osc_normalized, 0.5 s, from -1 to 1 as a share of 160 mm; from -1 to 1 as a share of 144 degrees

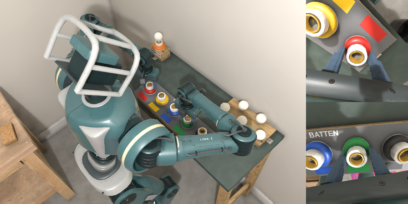R 348 -92 70, 1 0 -100, 15 -99 0, 50. L 347 185 69, 1 -1 -100, -46 89 -1, 50. Base. Camera -130 -609 1195, 30 50 -81, 76 -64 -11

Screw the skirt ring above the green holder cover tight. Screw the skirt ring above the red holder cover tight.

[-0.001, 0.000, 0.001, -0.001, 0.000, 0.138, 0.38, 0.002, -0.001, 0.000, 0.000, -0.001, 0.137, 0.40, 0.000, 0.000, 0.000]
